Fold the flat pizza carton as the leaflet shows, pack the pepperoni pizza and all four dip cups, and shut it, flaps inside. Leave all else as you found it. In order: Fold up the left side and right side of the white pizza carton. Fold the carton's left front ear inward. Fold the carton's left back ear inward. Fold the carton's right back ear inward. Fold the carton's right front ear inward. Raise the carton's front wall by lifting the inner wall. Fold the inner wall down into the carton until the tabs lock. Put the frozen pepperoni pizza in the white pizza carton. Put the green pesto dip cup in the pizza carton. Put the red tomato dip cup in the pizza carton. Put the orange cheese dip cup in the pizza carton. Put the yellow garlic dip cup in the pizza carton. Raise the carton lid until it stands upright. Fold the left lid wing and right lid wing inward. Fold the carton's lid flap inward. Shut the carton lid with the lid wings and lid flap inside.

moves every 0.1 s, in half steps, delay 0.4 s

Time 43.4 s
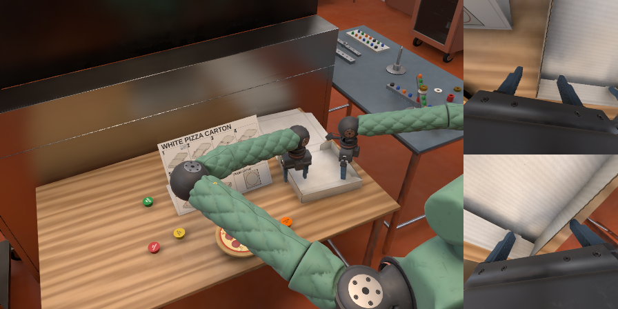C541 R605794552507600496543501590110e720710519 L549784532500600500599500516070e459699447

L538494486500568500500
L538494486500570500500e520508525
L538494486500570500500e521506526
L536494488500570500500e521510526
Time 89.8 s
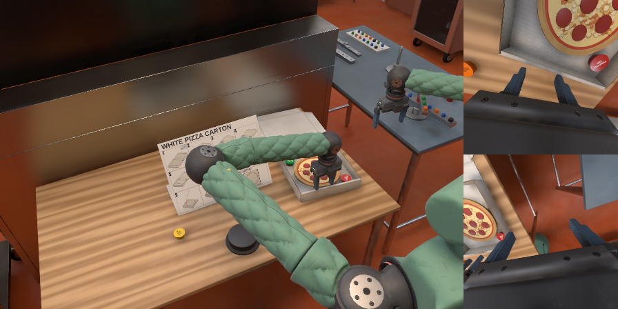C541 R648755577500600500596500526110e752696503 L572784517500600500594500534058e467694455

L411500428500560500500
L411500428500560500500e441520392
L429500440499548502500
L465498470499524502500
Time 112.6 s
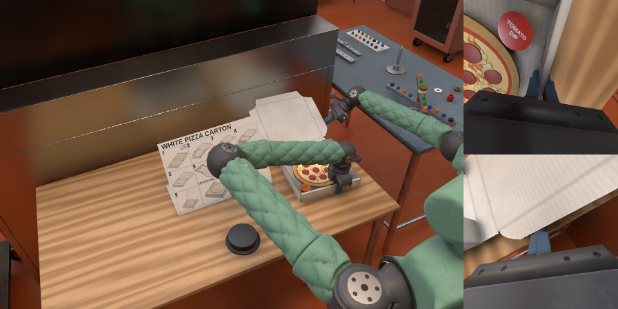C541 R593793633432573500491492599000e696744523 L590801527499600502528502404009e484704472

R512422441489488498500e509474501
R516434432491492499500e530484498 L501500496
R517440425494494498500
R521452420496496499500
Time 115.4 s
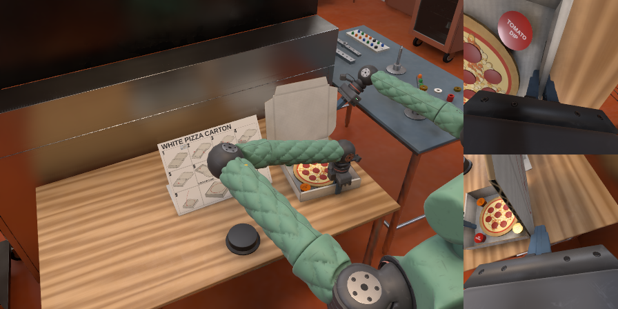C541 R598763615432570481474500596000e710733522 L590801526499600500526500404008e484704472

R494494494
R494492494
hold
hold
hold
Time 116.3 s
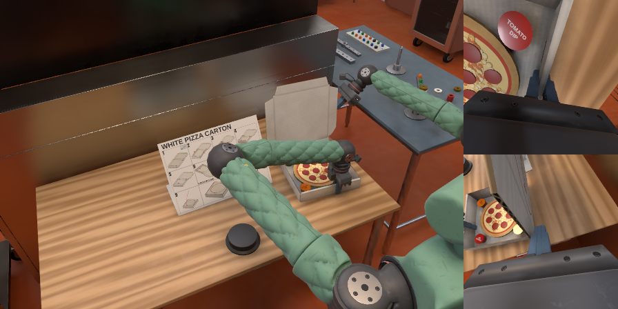C541 R597762614432571482474500596000e710732522 L590801526500600500527500404008e484704472

R494496513501500498526 L495446497
R498496503 L492404502500498500500e490464486
L474390514500492500500e487452480
L454398527500484500500e479462474
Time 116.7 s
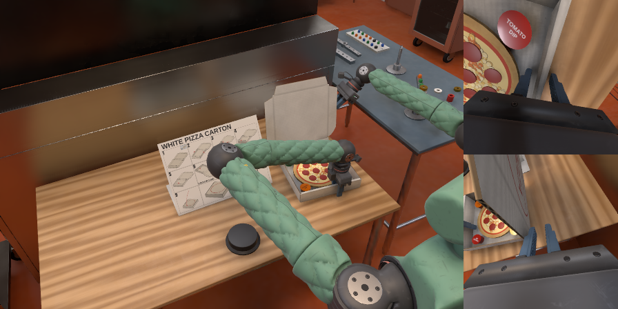C541 R596762619432571481474500596040e704732523 L590799526500600500526500403044e483704471

L440406537500480500500e475472472
L431408543500478500500e477474473
L429410542500478500500e482476476
L431410541500478500500e484476477
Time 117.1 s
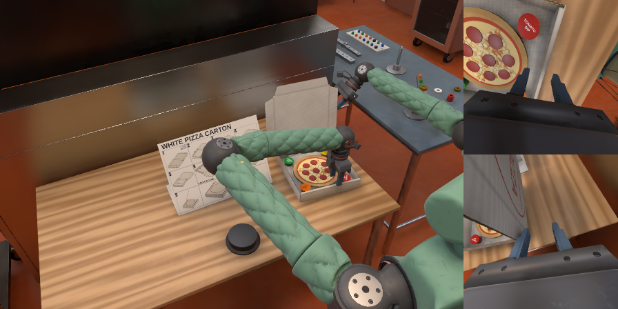C541 R596762620432571481474500596045e703731523 L586782528500600500529500404044e481696468

L432410542500478500500e489476481
L431408543500478500500e492476483
L431406543500478500500e498478489
L433410545502478501500e502482494
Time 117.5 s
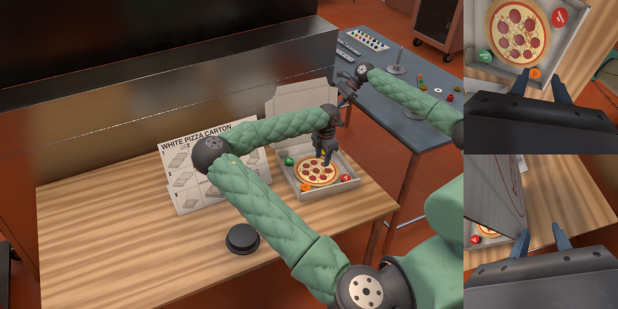C541 R596762620432571481474500596045e703731523 L572764537500600500544500410044e475688460

L434414546502478501500e509482501
L439422546499478502500e515486507
L441424554500480500500e522488517
L441428564502484501500e530490524
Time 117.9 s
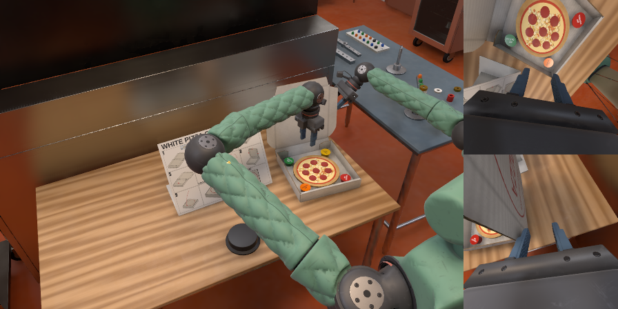C541 R596762620432571482474500596045e703731523 L556742548500600500559500419044e471680453

L442434579e543494537
L447440589e556500553
L448452598e567508565
L453466601e577514572
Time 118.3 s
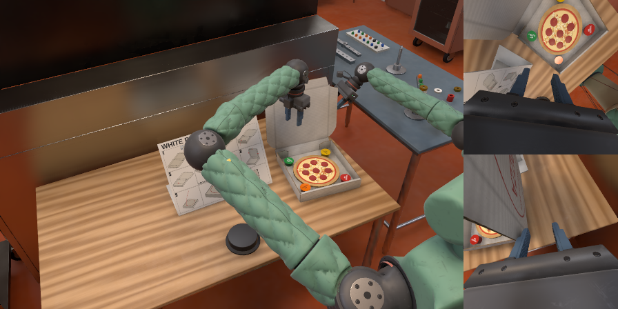C541 R596762620432571481474500596045e703732523 L545729557500600500569499428044e472676452

L464498596e580530576
L470528590e581544581
L479556570e565554569
L488566545502500501500e547554552
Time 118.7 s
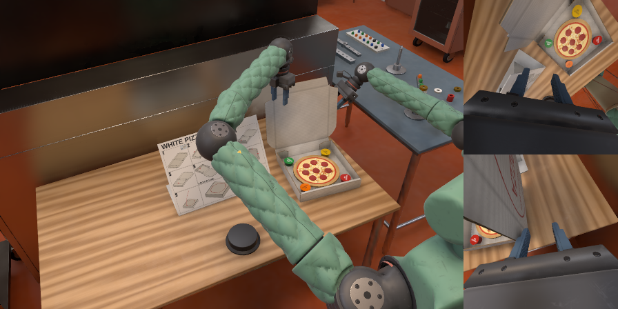C541 R596762620432571481474500596045e703732523 L532718579500600500571499429044e483674462

L494572520e528552537
R505492496501502498500 L499566504
R532482509498508484500e470474506 L501538496
R559468519495516471500e472446506 L501514496
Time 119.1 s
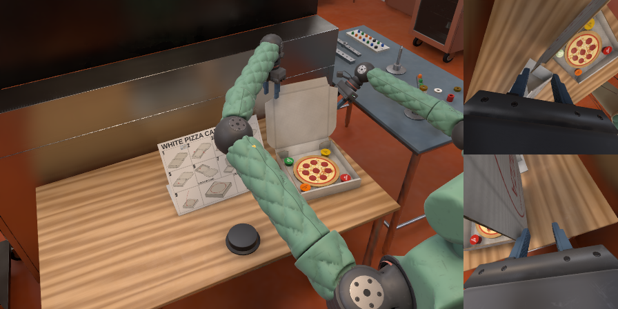C541 R596762620432571481474500596045e703731523 L528725594500600499571499429044e492678470

R557452515497522460500
R541450503501528455500
R522444493503530452500
R514444485501530451500
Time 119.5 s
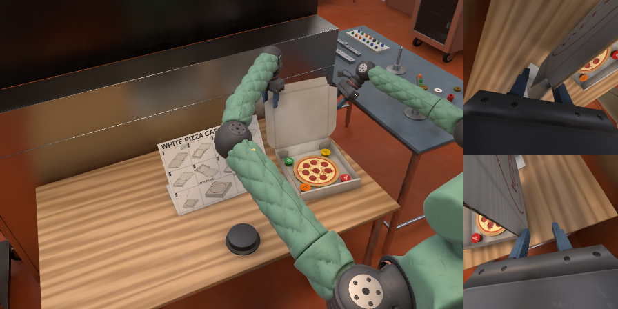C541 R600761622436575483477503597045e704729523 L527736596500600500571500429044e491684472

R509440482502532449500
R508442481503532452500e430432502
R503444481503528454500e417436503
R494450480502524461500e411452502
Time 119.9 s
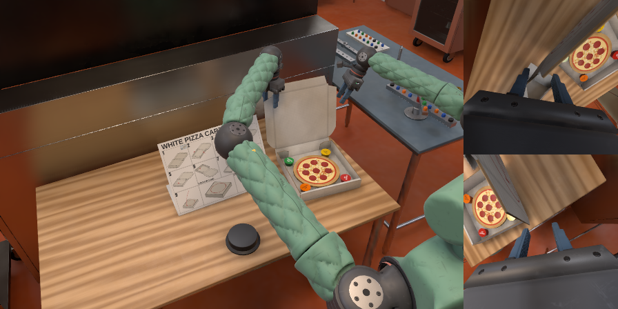C541 R608751622461592493499507600045e705714523 L527736595500600500571500429044e492685472

R471466479500516474500e407478504
R448476481e415496502 L501496498
R435488479
R437488480
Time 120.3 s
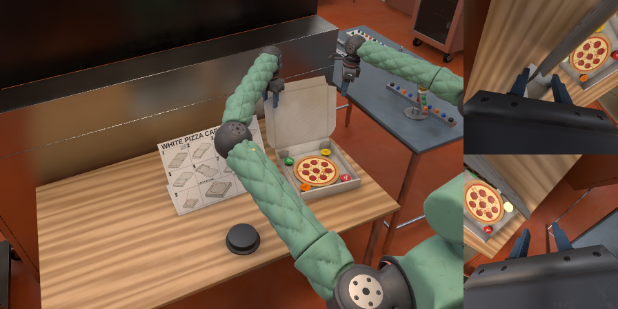C541 R609740619492600500521502598045e698697522 L527736595500600500571500429045e492685472

R461492487
hold
hold
hold
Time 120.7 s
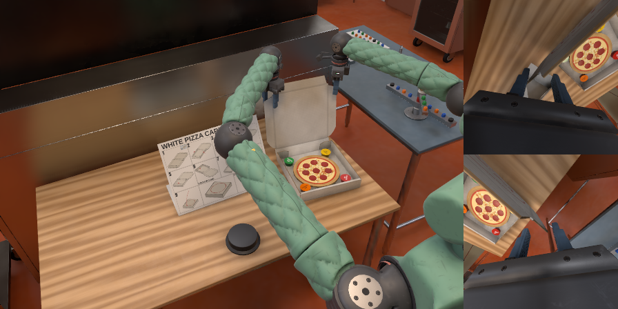C541 R596735615500600500527500596045e684691522 L527736596500600500571500429044e492685472

R502498497
hold
L504496498
L505496496
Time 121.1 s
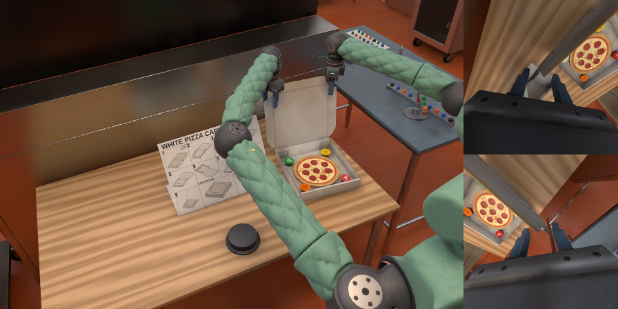C541 R594735615500600500526500596045e682691522 L527736596500600500571500429044e492685472

hold
hold
hold
R509494479497514498460 L504496486496490499460
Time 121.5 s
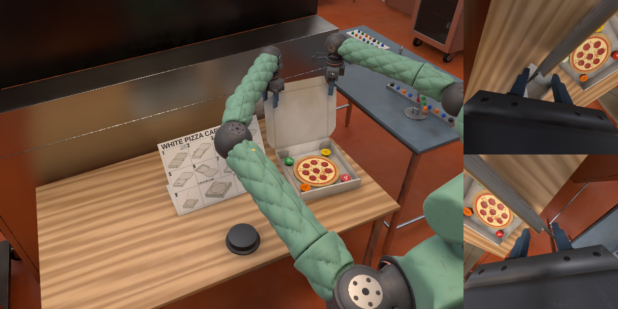C541 R594735614500600500526500596045e682691522 L527736596500600500571500429045e492685472

R516494460492530497460 L508494477493478500460
R520492451489538495461e499504502 L510492470493474500460
R519492453489536495500 L510492470493474500460
R510494470495524497500 L505494470491474499500
L502494475493474500500e514508511
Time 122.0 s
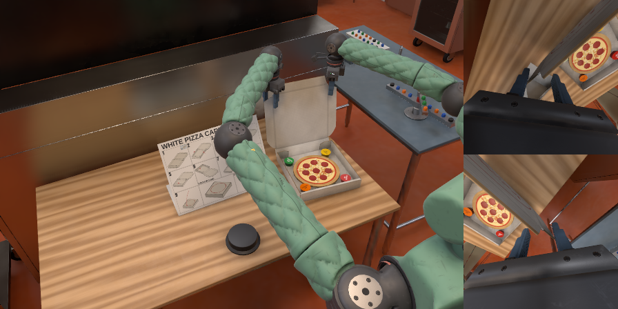C541 R595735613501600499529501596039e683691522 L528736595500600499572499431044e491685472

R506498499499504497500 L496496483494482501500e517506511
R507498500499508497500
R505498496501528496500 L494498494499496502500
R503496495502548494500 L496498495499492502500
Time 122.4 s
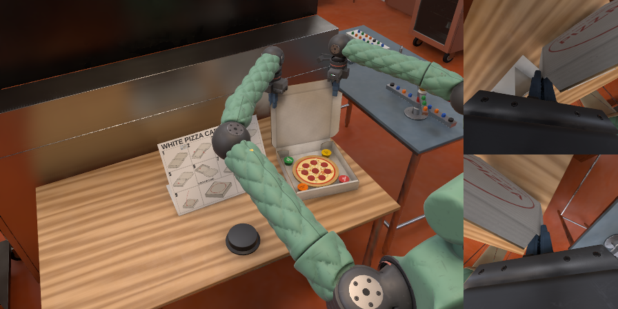C541 R597734605501600493550506587002e689690521 L530735589502600493583495445002e490684471

R500496493502560494500e470504502 L499498494498472503500
R498498492500566493500 L503498495497450505500
R495498492502566494500 L506498494498438506500
R494496494502564494500e465504503 L508496495498436506500e526504519
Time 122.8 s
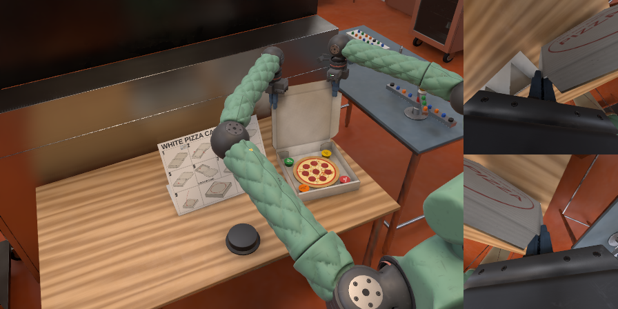C541 R597734604501600492556506582002e689690521 L530735587502600492587494451002e489682470

R493496496502562494500e463502502 L509496497498438506500e529502521
R492496495502564494500e463504502 L511496498498436506500e531502522
R490498493502562494500e462508504 L513496499499438504500e531506522
R489498495502564494500e459510504 L514496500499436504500e532506524
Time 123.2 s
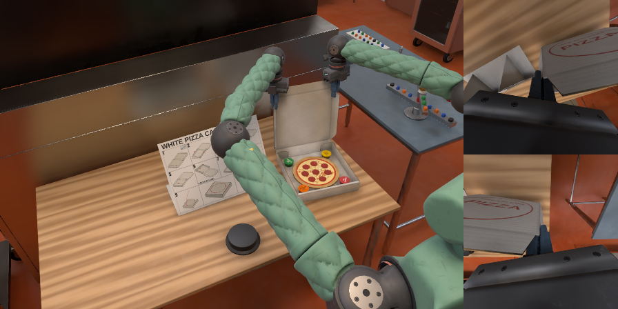C541 R596734603502600492586503551002e689688521 L531735587502600492597496477002e490682470

R488498497502566494500e456510505 L515496503499436504500e532508524
R487496498501560496500e455510504 L515496503499438504500e532508524
R494496498498518499500 L517496504499440504500e532508524
R502496497498474503500 L516496501501448506500e529510521
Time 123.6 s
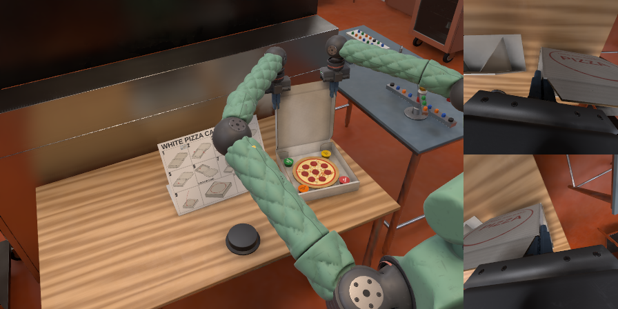C541 R594734603502600492600498506002e687686520 L533735587502600491597500526002e492678470

R507496497497450505500 L511496498502488501500e522516521
R508496495497440505500 L503496495502530497500e512524518
R509496497497438505500 L497496493502556494500
R508496498498436506500 L493496493503564492500
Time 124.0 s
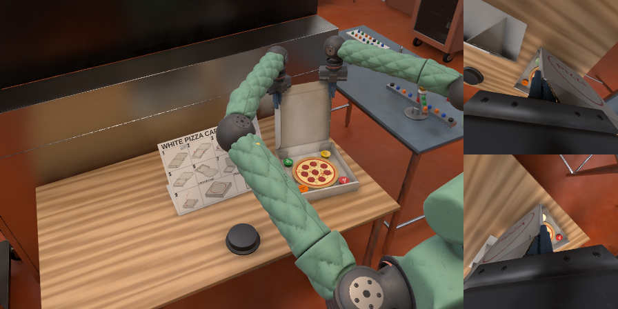C541 R593734603503600492598496483002e686685520 L534735588502600490580504560002e494677471

R509498501498432506500 L492498495503566492500e506532516
R511496502499434504500 L492496495502566494500e510526514
R514498504499434504500 L492496495502566494500e511526517
R514496504498438503500 L491496496502566494500e510532518
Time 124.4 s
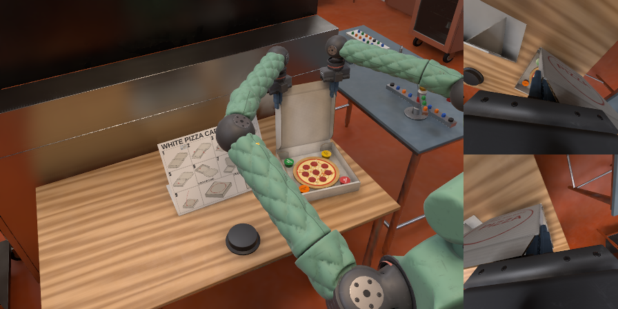C541 R595734603502600492597500523002e688686520 L534735587502600491586503550002e493677470

R511496502500462500500 L487496498502564494500e511530519
R507498500501484498500 L487498498503560495500e511528519
L489498498501538498500e517522518
L495496497502514501500
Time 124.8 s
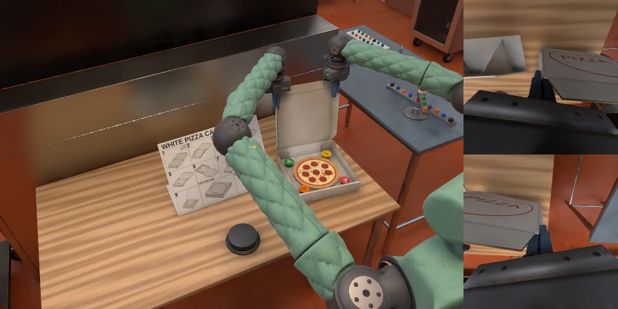C541 R596734604501600492575505565002e689689521 L533735587502600491600498504002e491680470

hold
L497496498
R506496499501502496523
hold
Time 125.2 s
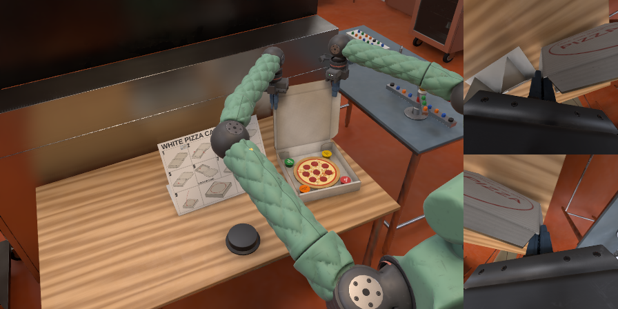C541 R597734604501600492562506578002e689690521 L531735587503600491594494465002e489682470

hold
R504498498
R502492497
R502454497
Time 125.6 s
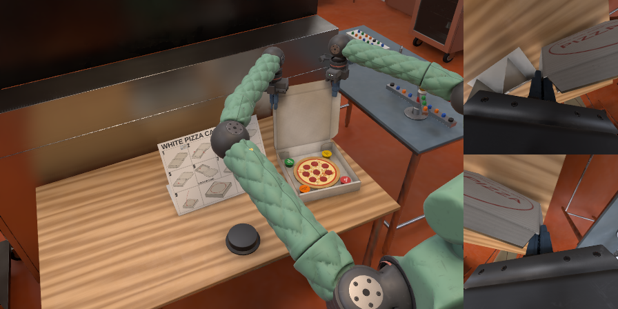C541 R597734604501600492562506578017e689690521 L530735587503600491593494464002e489682470

R501412498e455472492
R495390497e442462491
R487402494500496500500e434472491 L501496496
R468432494499478502500e420490495
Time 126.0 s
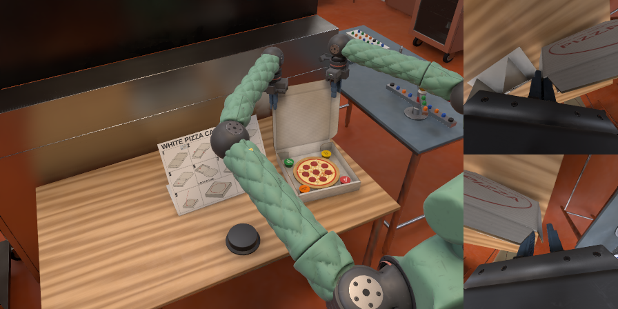C541 R597733604503600492563505578025e689689521 L530735587503600491593495465002e489682470

R449460493497456505500e406504498
R432482491497444505500e391514498
R423490490498438506500
R419494488498438506500
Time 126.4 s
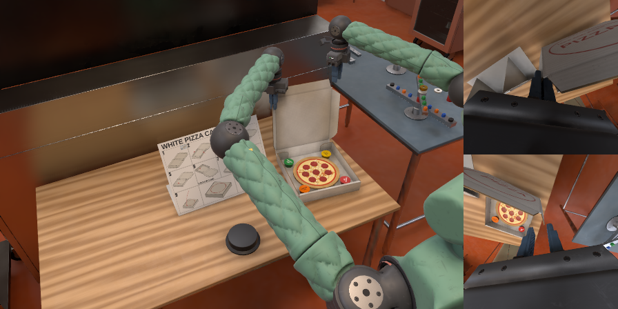C541 R595713604502600492561505579025e684680519 L530735587502600491593495465002e489682469

R419496488497436505500
R422498488497438505500
R429504485497442505500
R454522487499458504500
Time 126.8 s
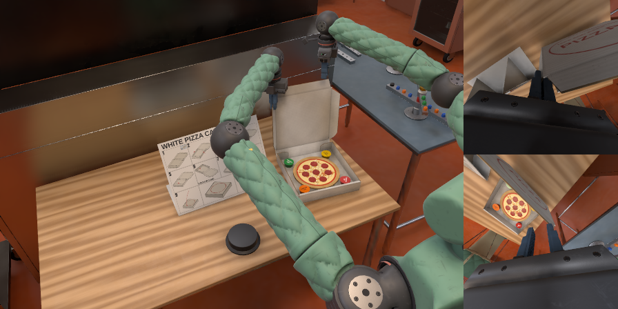C541 R578710603502600490519509598025e665680517 L530735587503600491593495465002e489682470

R479542489501478503500e449534498
R498556492e478538505
R503554492e484540506
R504536493e476534504
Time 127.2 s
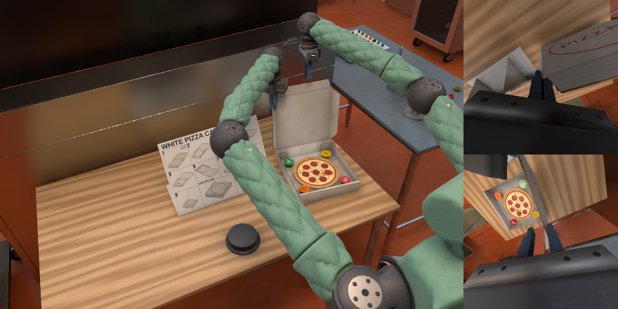C541 R564710601503599489482512598025e650682515 L530735587503600491593495465002e489682470

R503512495
hold
hold
hold
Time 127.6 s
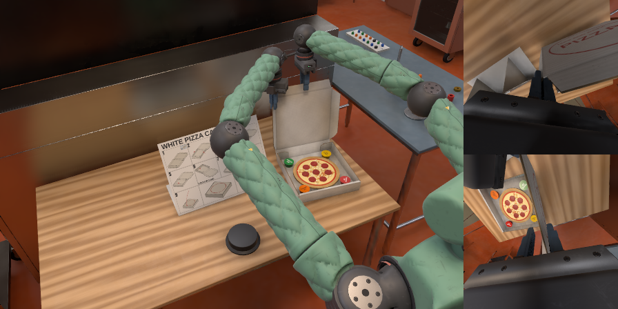C541 R563722600503599489477511597025e652687517 L530735587502600492593495465002e489682469

hold
R505498496500500500475
hold
hold
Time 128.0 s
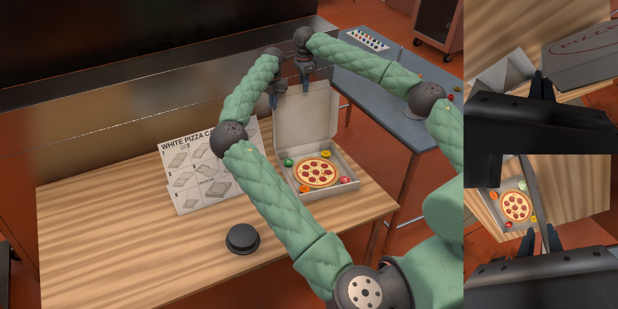C541 R562722600503599489477511597025e652687517 L530735587503600492593495465002e489682469

hold
hold
hold
R502496497509500504500
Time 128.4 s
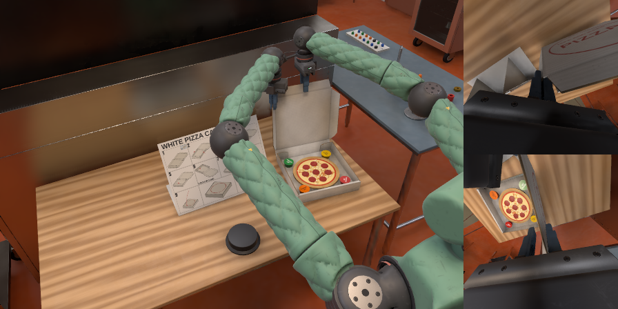C541 R563723600503599489477511597010e652687517 L530735587502600492593495465002e489682469

R503498495529500507500
R506498494546500511500
R507498493555500514500e590486508
R504498493562500514500
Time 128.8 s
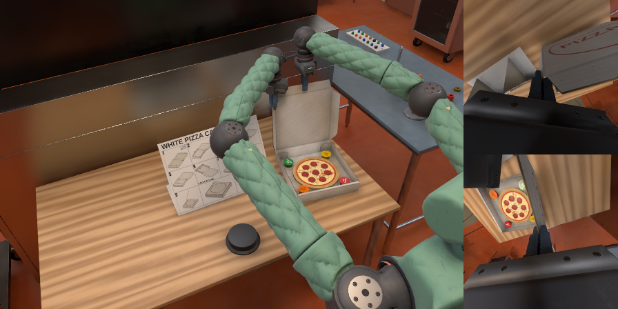C541 R563723600503600492477509597002e654686518 L530735587502600492593495465002e489682469

R504500493570500517500
R504500493570498517500
R504500493570498517500e557494497
R503502495568500516500e543500497
